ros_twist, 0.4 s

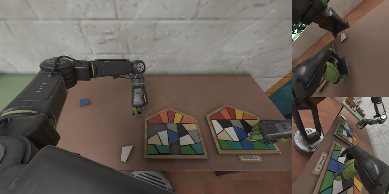R 402 -382 81, 0 0 -100, -18 98 0, 44, tips 15 6 125, 15 87 125, 6 44 74, -10 40 66, -21 39 59. L 405 172 61, 0 0 -100, 92 38 0, 35, tips 14 -12 124, 15 -81 125, 6 -45 63, -10 -43 56, -22 -42 51. Base. Camera 95 22 606, 58 19 -79, 31 -95 0

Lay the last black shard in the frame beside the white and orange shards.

right_twist: {linear: {x: 0.000, y: -0.001, z: 0.000}, angular: {x: 0.00, y: 0.00, z: 0.00}}
right_gripper: {position: 0.044}
right_thumb: {thumb_x: 0.000, thumb_y: 0.000, thumb_z: 0.000}
right_index: {index_x: 0.000, index_y: 0.000, index_z: 0.000}
right_middle: {middle_x: 0.000, middle_y: 0.000, middle_z: 0.000}
right_ring: {ring_x: 0.000, ring_y: 0.000, ring_z: 0.000}
right_little: {little_x: 0.000, little_y: 0.000, little_z: 0.000}
left_twist: {linear: {x: -0.053, y: -0.142, z: 0.000}, angular: {x: 0.01, y: 0.00, z: -1.60}}
left_gripper: {position: 0.020}
left_thumb: {thumb_x: 0.000, thumb_y: 0.000, thumb_z: 0.000}
left_index: {index_x: 0.000, index_y: 0.000, index_z: 0.000}
left_middle: {middle_x: 0.000, middle_y: 0.000, middle_z: 0.000}
left_ring: {ring_x: 0.000, ring_y: 0.000, ring_z: 0.000}
left_little: {little_x: 0.000, little_y: 0.000, little_z: 0.000}
cmd_vel: {linear: {x: 0.000, y: 0.000}, angular: {z: 0.000}}
